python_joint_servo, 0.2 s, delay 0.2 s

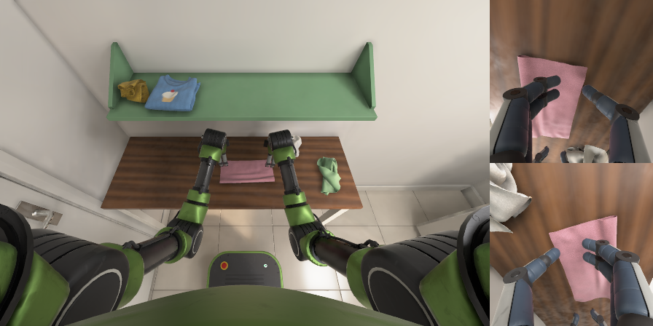R joints -12 12 98 -8 -73 -161, 582 -119 861, -4 7 -100, -99 10 4, 33, tips 0 -26 145, 12 24 147, -12 25 147. L joints -14 13 97 -9 -73 -159, 587 104 860, -4 -7 -100, 99 10 -5, 33, tips 0 25 145, 12 -24 146, -12 -25 147. Torso joints 623. Base. Camera 102 0 1614, 52 0 -85, 0 -100 0
right.servo_j([-0.208, 0.204, 1.718, -0.142, -1.278, -2.809])
right.gripper.move(0.033)
right.move_thumb(0.000, -0.026, 0.145)
right.move_index(0.012, 0.024, 0.147)
right.move_middle(-0.012, 0.025, 0.147)
left.servo_j([-0.241, 0.227, 1.685, -0.165, -1.276, -2.779])
left.gripper.move(0.033)
left.move_thumb(0.000, 0.025, 0.145)
left.move_index(0.012, -0.024, 0.146)
left.move_middle(-0.012, -0.025, 0.147)
torso.move(0.623)
base.move(0.000, 0.000, 0.000)

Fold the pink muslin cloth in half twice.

right.servo_j([-0.214, 0.171, 1.768, -0.154, -1.258, -2.802])
right.move_index(0.012, 0.025, 0.146)
left.servo_j([-0.249, 0.192, 1.739, -0.179, -1.258, -2.771])
